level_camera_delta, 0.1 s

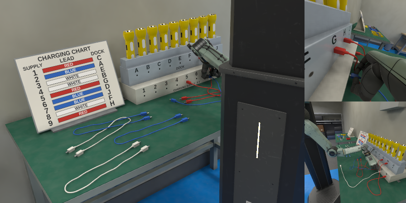R 262 572 1575, -17 93 34, 89 0 46, 0, tips 19 42 128, 24 68 132, 8 54 76, -14 52 67. Base. Camera 599, -3 40 92, 100 7 0

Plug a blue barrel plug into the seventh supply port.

R493499508500499500500t505522488i505478485m500500500r500500500 B500500500
